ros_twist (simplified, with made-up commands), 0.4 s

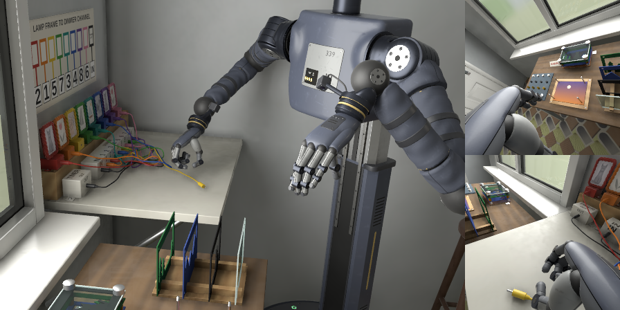R 309 -326 48, 6 50 -86, 99 -12 -1, 7, tips 17 31 107, 18 63 108, 7 43 74, -10 40 66, -22 39 59. L 423 291 260, 0 0 -100, -100 0 0, 96, tips 15 12 123, 21 -106 124, 4 -106 125, -13 -107 122, -28 -104 102. Base. Camera 1150 934 646, -59 -74 -34, -79 61 5

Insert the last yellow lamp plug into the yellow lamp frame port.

right_twist: {linear: {x: -0.040, y: 0.018, z: -0.043}, angular: {x: -0.01, y: 0.00, z: 0.17}}
right_gripper: {position: 0.007}
right_thumb: {thumb_x: 0.000, thumb_y: 0.000, thumb_z: 0.000}
right_index: {index_x: 0.000, index_y: 0.000, index_z: 0.000}
right_middle: {middle_x: 0.000, middle_y: 0.000, middle_z: 0.000}
right_ring: {ring_x: 0.000, ring_y: 0.000, ring_z: 0.000}
right_little: {little_x: 0.000, little_y: 0.000, little_z: 0.000}
left_twist: {linear: {x: 0.000, y: 0.000, z: 0.000}, angular: {x: 0.00, y: 0.00, z: 0.00}}
left_gripper: {position: 0.096}
left_thumb: {thumb_x: 0.000, thumb_y: 0.000, thumb_z: 0.000}
left_index: {index_x: 0.000, index_y: 0.000, index_z: 0.000}
left_middle: {middle_x: 0.000, middle_y: 0.000, middle_z: 0.000}
left_ring: {ring_x: 0.000, ring_y: 0.000, ring_z: 0.000}
left_little: {little_x: 0.000, little_y: 0.000, little_z: 0.000}
cmd_vel: {linear: {x: 0.000, y: 0.000}, angular: {z: 0.000}}
